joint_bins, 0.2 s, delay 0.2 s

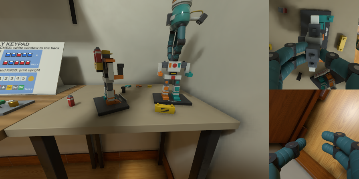R joints 41 -11 146 43 86 23 88, -127 -243 275, -62 -1 -78, 52 74 -42, 25, tips 0 -22 145, 12 21 147, -12 21 147. L joints 133 33 -85 66 -73 92 -110, 572 -18 959, 2 1 -100, -99 -16 -2, 15, tips 0 15 144, 12 -18 146, -12 -18 146. Torso joints 370. Base. Head 16 17. Camera 183 26 938, 92 27 -29, 28 -96 0

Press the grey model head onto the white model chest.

128 128 128 128 128 128 128 52 128 128 128 128 128 128 128 128 128 129 128 128 128 128 129 128 1 128 128 128 128 128 128 128 128 128 128 128 128 128 128 128
